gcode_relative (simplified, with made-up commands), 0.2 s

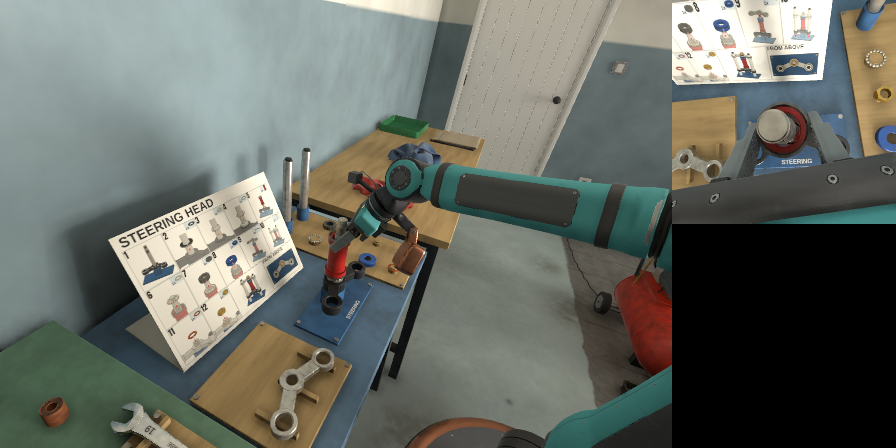R 593 105 194, 49 30 -82, 52 -85 0, 54. Camera 124 575 642, 61 -59 -52, -64 -76 11

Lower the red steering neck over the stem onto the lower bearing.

G91 G1 X-0.5 Y0.2 Z-2.8 A0.0 B0.0 C0.0 S43.5
